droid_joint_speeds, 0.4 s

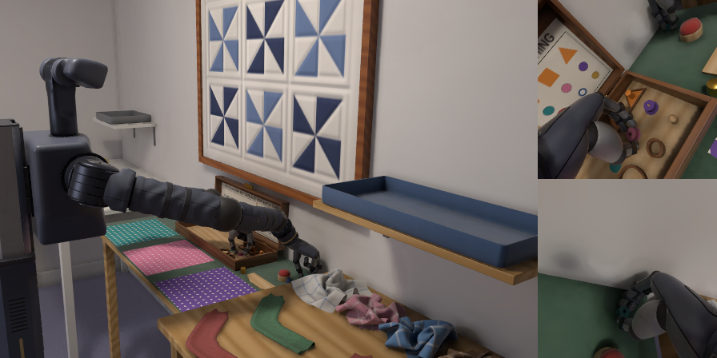R joints 72 21 -94 52 -135 56 -105, 730 -206 16, 1 0 -100, 91 -41 1, 13, tips 15 33 124, 23 61 125, 6 61 125, -10 43 56, -22 42 51. L joints 53 23 -65 78 39 -57 28, 636 63 24, 0 0 -100, -91 41 0, 19, tips 15 -28 125, 25 -61 126, 6 -62 125, -10 -42 56, -22 -42 51. Torso joints 631. Base. Camera -215 -1473 705, 52 82 -23, 85 -53 1

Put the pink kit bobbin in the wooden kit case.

[0.00, 0.00, 0.00, 0.00, 0.00, 0.00, 0.00, 1.00, 0.000, 0.000, 0.000, 0.000, 0.000, 0.000, 0.000, 0.000, 0.000, 0.000, 0.000, 0.000, 0.000, 0.000, 0.000, 0.00, 0.00, 0.00, 0.00, 0.00, 0.00, 0.00, 0.76, 0.000, -0.003, 0.000, -0.001, -0.007, 0.000, 0.000, -0.002, 0.000, 0.000, 0.005, 0.016, 0.000, 0.004, 0.010, 0.000, 0.000, 0.000, 0.000]
